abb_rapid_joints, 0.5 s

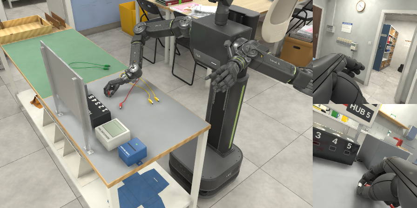R joints 58 65 -93 109 -9 -55 125, 558 -307 10, 50 12 -86, 79 -47 40, 6, tips 15 42 104, 18 58 106, 4 62 106, -8 32 49, -18 31 46. L joints -13 86 40 138 39 -67 120, 487 339 398, 81 -35 -46, -52 -79 -32, 81, tips 13 10 103, 18 -89 104, 3 -89 105, -11 -90 102, -24 -88 86. Torso joints 675. Base. Camera 1154 872 912, -50 -63 -60, -79 62 1
T_ROB_R: MoveAbsJ [58.4,65.2,-93.3,109.4,-9.0,-55.3,125.1], vmax, fine, tool0;
T_ROB_R: g_MoveTo 5.7;
T_ROB_R: Set_thumb [15.4,41.8,103.8];
T_ROB_R: Set_index [18.5,58.1,106.5];
T_ROB_R: Set_middle [3.7,62.1,105.9];
T_ROB_R: Set_ring [-7.9,31.8,49.4];
T_ROB_R: Set_little [-17.8,31.4,46.0];
T_ROB_L: MoveAbsJ [-13.4,86.5,40.0,137.8,39.1,-67.1,120.3], vmax, fine, tool0;
T_ROB_L: g_MoveTo 80.6;
T_ROB_L: Set_thumb [12.6,10.3,103.3];
T_ROB_L: Set_index [17.8,-89.0,104.3];
T_ROB_L: Set_middle [3.3,-89.5,105.3];
T_ROB_L: Set_ring [-10.6,-90.1,102.1];
T_ROB_L: Set_little [-23.6,-87.9,85.7];
Set_torso [675.4];
Set_base [0.0,0.0,0.0];

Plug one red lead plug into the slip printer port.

T_ROB_R: MoveAbsJ [58.3,65.0,-93.3,109.2,-9.0,-55.3,125.2], vmax, fine, tool0;
T_ROB_R: g_MoveTo 23.8;
T_ROB_R: Set_thumb [8.7,32.2,103.6];
T_ROB_R: Set_index [18.5,73.2,106.5];
T_ROB_R: Set_middle [3.9,74.6,106.0];
T_ROB_R: Set_ring [-8.0,31.8,49.5];
T_ROB_R: Set_little [-17.6,31.5,46.0];
T_ROB_L: MoveAbsJ [-13.4,86.6,40.0,137.8,39.1,-67.1,120.4], vmax, fine, tool0;
Set_base [0.1,0.0,0.0];
